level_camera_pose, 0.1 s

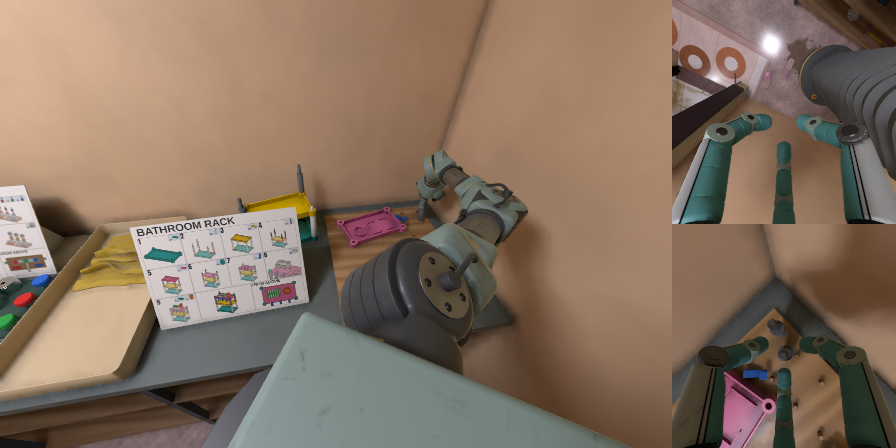R 358 561 752, 21 87 45, 45 33 -83, 41, tips 0 -29 147, 25 14 147, -25 15 147. L -383 318 -273, 0 100 0, 39 0 92, 34, tips 0 25 146, 21 -12 147, -21 -12 147. Base. Head -67 43. Camera 679, 0 68 73, 100 0 0
R589640438521587545545533417041t500500500i500500500m500500500 L404580182500600500539500592034t500500500i500500500m500500500 B500500500 E500500

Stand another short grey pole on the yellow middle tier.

R590648438521587545545533417041
